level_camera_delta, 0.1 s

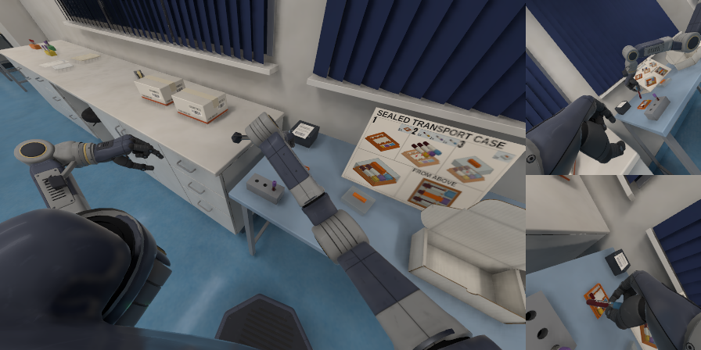R 72 445 484, 28 96 1, 24 -8 97, 0, tips 15 38 124, 16 60 125, 7 45 63, -10 42 56, -22 42 51. L -344 390 400, 57 78 26, -71 62 -32, 23, tips 15 -20 124, 15 -73 125, 6 -43 74, -10 -41 66, -21 -39 60. Base. Head 20 48. Camera 596, 0 75 66, 100 0 0

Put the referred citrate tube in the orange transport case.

R524502515506505517500t501513495i502489496m500500500r500500500l501499501 L500500500500500500501t500500500i499500500m500499500r500500500l501500500 B500500500
